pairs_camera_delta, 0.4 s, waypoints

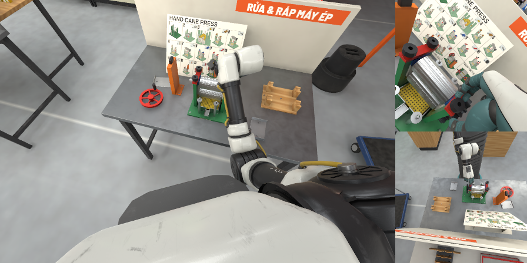R 129 -199 700, 0 49 87, -3 -87 49, 37, tips 15 23 124, 24 73 126, 6 77 127, -10 40 66, -22 39 60. Base. Camera 732, 0 -48 -87

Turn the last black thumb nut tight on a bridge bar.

position x=+5 y=+1 z=-1 rotation rx=-0.1 ry=+0.2 rz=+0.0 grip=-5 thumb thumb_x=+0 thumb_y=+0 thumb_z=+0 index index_x=-1 index_y=-3 index_z=-1 middle middle_x=+0 middle_y=-7 middle_z=-3 ring ring_x=+0 ring_y=+0 ring_z=+0 little little_x=+1 little_y=+0 little_z=+0
